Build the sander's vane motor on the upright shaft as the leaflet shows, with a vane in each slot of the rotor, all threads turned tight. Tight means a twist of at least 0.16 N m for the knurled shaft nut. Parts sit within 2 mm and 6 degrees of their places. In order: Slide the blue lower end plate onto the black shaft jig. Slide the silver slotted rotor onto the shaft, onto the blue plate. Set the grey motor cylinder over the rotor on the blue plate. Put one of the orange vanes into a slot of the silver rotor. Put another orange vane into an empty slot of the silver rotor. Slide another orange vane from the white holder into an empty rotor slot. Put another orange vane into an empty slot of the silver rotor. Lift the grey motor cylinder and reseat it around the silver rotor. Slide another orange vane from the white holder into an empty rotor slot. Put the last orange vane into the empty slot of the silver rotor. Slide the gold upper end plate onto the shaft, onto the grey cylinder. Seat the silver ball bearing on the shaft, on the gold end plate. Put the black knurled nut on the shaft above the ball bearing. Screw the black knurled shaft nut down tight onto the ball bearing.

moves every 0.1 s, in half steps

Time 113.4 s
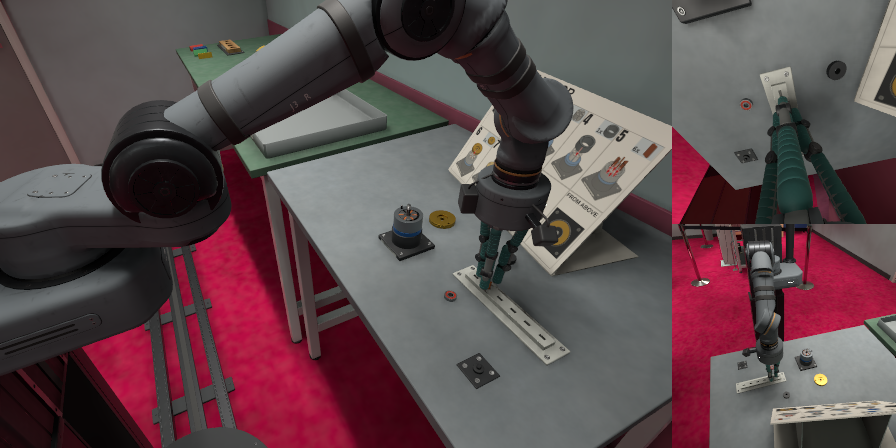C537 R562624374500600500557500582018e517514359

hold
hold
hold
hold
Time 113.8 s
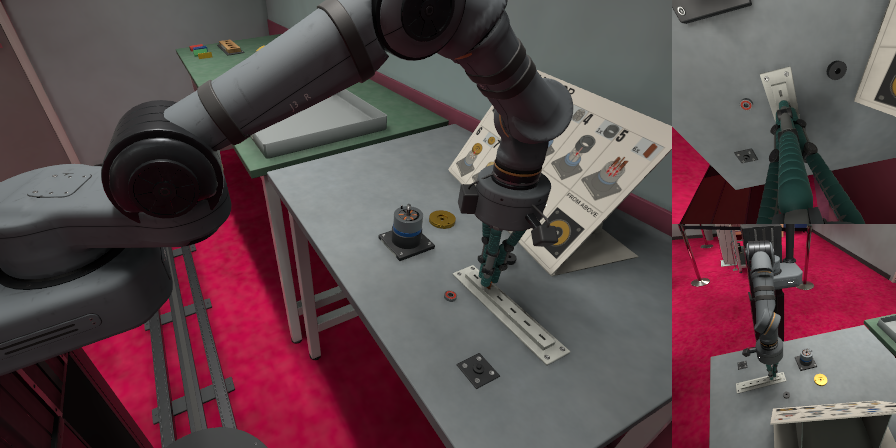C537 R561624374500600500557500582005e517514358

hold
hold
hold
R500498500
R500484500
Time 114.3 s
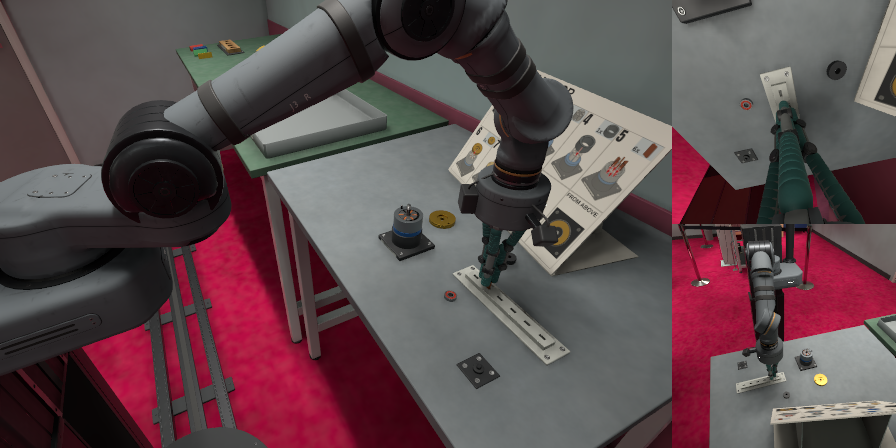C537 R562624374500600500557500582004e517514358

R498468502
R491444511
R480428524
R463426545
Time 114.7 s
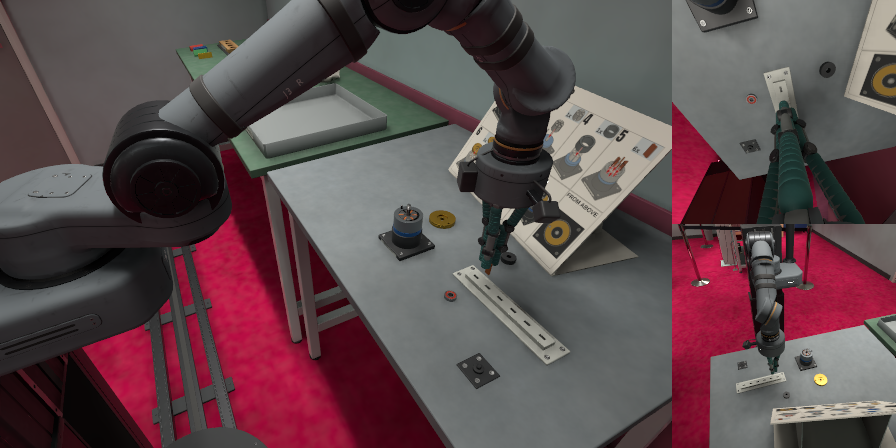C537 R560613376501600501557499582004e512507359

R449432562
R440444575
R436456579
R432466584
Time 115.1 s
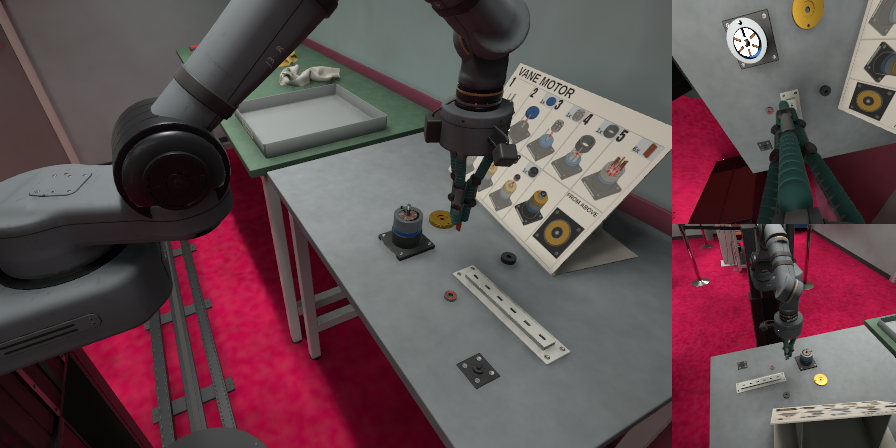C537 R547600391501600500557499582004e502496367

R430472584
R432480582
R438492575
R454512556
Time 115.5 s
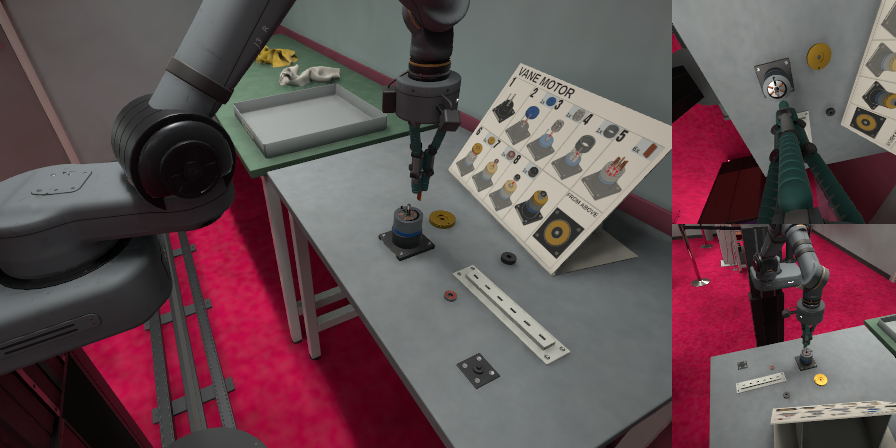C537 R533596408500600500557500582004e492492376

R475530534
R489536515
R498532504
R500516500
